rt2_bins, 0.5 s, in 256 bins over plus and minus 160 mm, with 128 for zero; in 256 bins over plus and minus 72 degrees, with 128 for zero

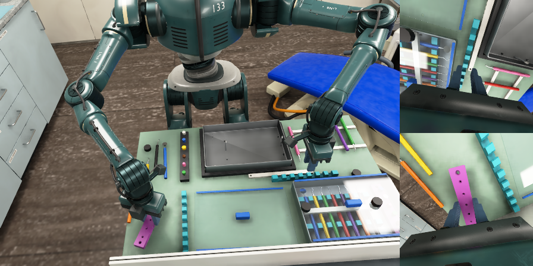R 582 -182 897, 0 -1 -100, 34 94 -1, 30. L 454 296 925, -1 0 -100, -100 -1 1, 22. Base. Camera 979 5 1647, -69 -3 -72, 4 100 -8

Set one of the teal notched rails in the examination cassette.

0 60 181 146 128 128 139 255 128 128 128 128 128 128 205 128 128 128
